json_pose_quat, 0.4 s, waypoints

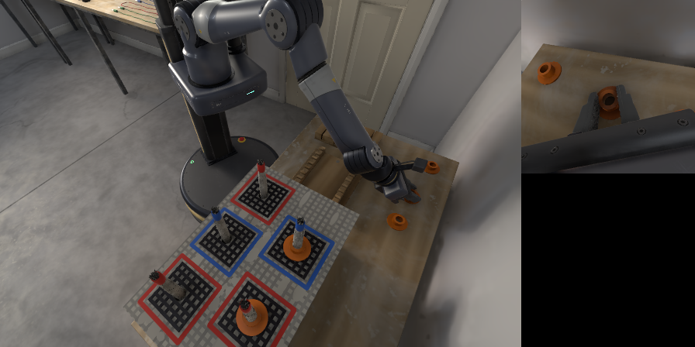R 720 291 19, 42 64 -64, 83 -56 -1, 27. Base. Camera 850 -227 609, -56 27 -79, 50 86 -6
{"arm": {"position": [0.720, 0.291, 0.019], "rotation": [0.201, -0.801, -0.425, -0.371], "gripper": 0.027}, "base": [0.000, 0.000, 0.000]}

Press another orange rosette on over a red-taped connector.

{"arm": {"position": [0.719, 0.280, 0.050], "rotation": [0.200, -0.801, -0.428, -0.368], "gripper": 0.000}}
